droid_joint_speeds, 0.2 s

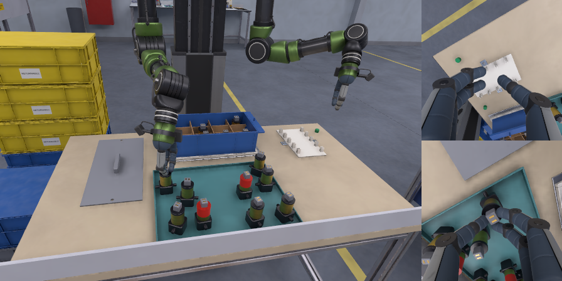R joints -9 2 92 -21 -62 -145, 526 -185 91, -4 0 -100, -93 37 4, 7, tips 0 -13 145, 12 15 146, -12 6 146. L joints 54 -5 115 41 -103 107, 341 460 190, 0 0 -100, 85 -53 0, 17, tips 0 18 146, 12 -17 147, -12 -16 146. Torso joints 844. Base. Camera 1145 -202 561, -83 19 -52, 19 98 5

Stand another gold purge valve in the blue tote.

[0.00, 0.00, 0.06, 0.01, -0.05, -0.02, 1.00, 0.000, 0.011, -0.005, 0.000, -0.008, -0.005, 0.000, -0.009, -0.005, 0.00, 0.00, 0.00, 0.00, 0.00, 0.00, 0.87, 0.000, 0.000, 0.000, 0.000, 0.000, 0.000, 0.000, 0.000, 0.000, 0.000, 0.000, 0.000, 0.00]
